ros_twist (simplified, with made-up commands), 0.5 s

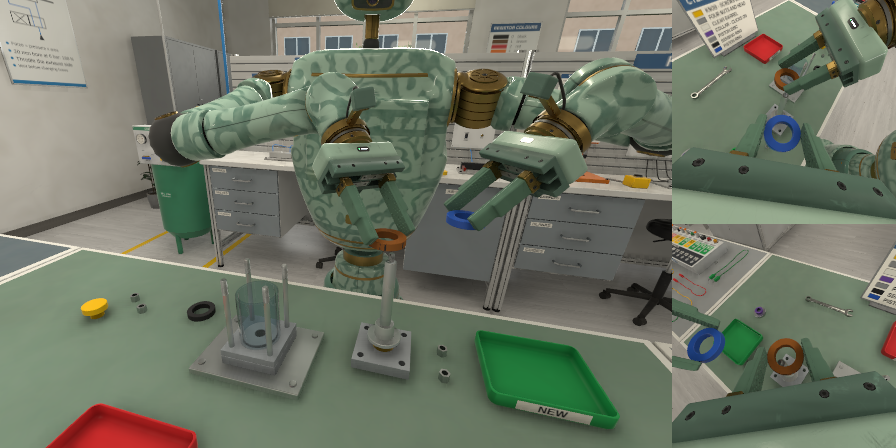R 501 93 208, 54 50 -67, 69 -72 2, 48. L 453 190 226, 30 -68 -67, -91 -41 1, 48. Base. Camera 858 111 351, -91 -21 -37, -24 97 2

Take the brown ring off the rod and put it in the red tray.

right_twist: {linear: {x: 0.151, y: -0.155, z: -0.034}, angular: {x: 0.00, y: 0.01, z: -0.17}}
right_gripper: {position: 0.038}
left_twist: {linear: {x: 0.000, y: 0.000, z: 0.000}, angular: {x: 0.00, y: 0.00, z: 0.00}}
left_gripper: {position: 0.038}
cmd_vel: {linear: {x: 0.000, y: 0.000}, angular: {z: 0.000}}
